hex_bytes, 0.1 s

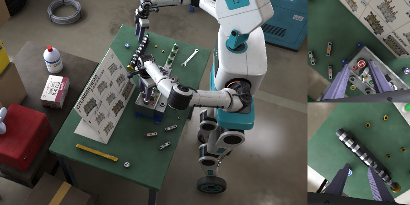R -26 1607 1561, -14 99 -5, 29 -1 -96, 50. L 18 1517 1074, 0 100 1, -52 -1 85, 50. Base. Camera 2517, 3 83 56, 100 -4 0

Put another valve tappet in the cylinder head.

7597A68C68147B485F9C481A7EA7ED7FA800A829C3800800800
